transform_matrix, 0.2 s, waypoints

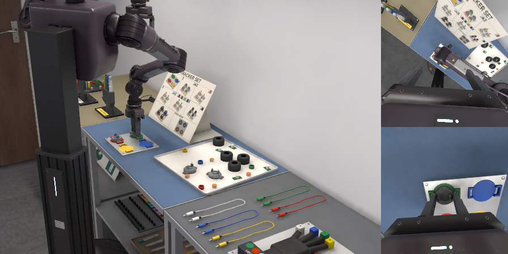R 405 -28 40, 0 0 -100, -58 -82 0, 43. L 440 -48 501, 0 0 -100, 0 -100 0, 110. Base. Camera -1491 -1171 971, 84 38 -38, 41 -91 0
right matrix: 0.815 -0.579 -0.002 0.405 -0.579 -0.815 0.001 -0.028 -0.002 0.000 -1.000 0.040; gripper: 0.043
left matrix: 1.000 0.000 -0.002 0.440 0.000 -1.000 0.002 -0.048 -0.002 -0.002 -1.000 0.501; gripper: 0.110
base: 0.000 0.000 0.000

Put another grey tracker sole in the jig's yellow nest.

right matrix: 0.815 -0.579 -0.001 0.403 -0.579 -0.815 0.001 -0.030 -0.001 0.000 -1.000 0.060
